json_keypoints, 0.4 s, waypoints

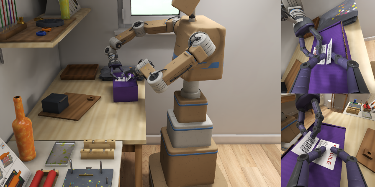R 451 -161 117, -22 82 -54, 96 27 2, 11, tips 0 -14 146, 0 14 146. L 384 -134 129, 37 -75 -55, -87 -6 -49, 10, tips 0 14 146, 0 -12 147. Base. Camera 504 1762 833, -9 -91 -40, -99 10 -1
{"right": {"points": [477.1, -259.4, 181.2, 436.1, -165.6, 116.6, 466.2, -157.2, 117.3], "thumb": [0.0, -14.1, 145.9], "index": [0.0, 13.7, 146.0]}, "left": {"points": [339.5, -44.5, 195.2, 370.8, -135.1, 121.4, 396.6, -133.2, 136.1], "thumb": [0.0, 14.0, 146.3], "index": [0.0, -12.4, 146.7]}, "base": [0.0, 0.0, 0.000]}

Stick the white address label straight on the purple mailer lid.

{"right": {"points": [477.9, -259.1, 181.3, 430.6, -167.0, 116.8, 472.9, -155.1, 117.7], "thumb": [0.0, -21.4, 148.0], "index": [0.0, 18.9, 147.8]}, "left": {"points": [337.9, -44.5, 195.2, 369.0, -135.2, 121.5, 394.9, -133.4, 136.3], "thumb": [0.0, 13.8, 145.4], "index": [0.0, -12.3, 146.8]}, "base": [-0.1, -0.1, 0.000]}
